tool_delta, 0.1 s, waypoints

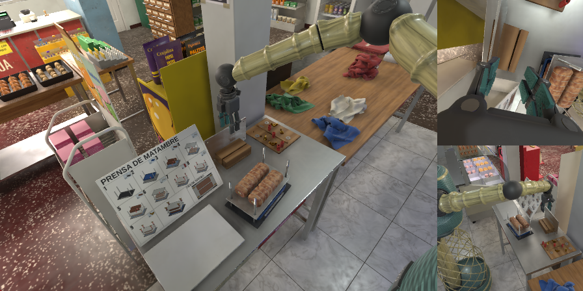R -2 646 808, 0 100 -1, 62 -1 -78, 52. Base. Camera 1722, -5 69 73, 100 8 0

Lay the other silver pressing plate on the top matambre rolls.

R486468507501501500472 B500500500
